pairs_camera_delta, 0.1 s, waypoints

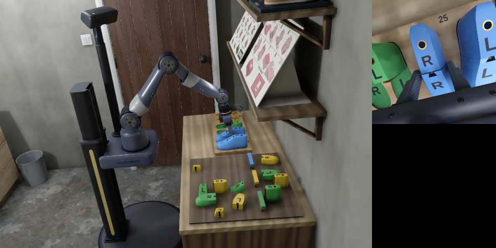R 252 43 1917, 28 85 44, -1 46 -89, 49. Base. Camera 1005, -10 -89 -45

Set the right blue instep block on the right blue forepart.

position x=+0 y=+4 z=+2 grip=-10 | base forward=+0 left=+0 turn_left=+0.0
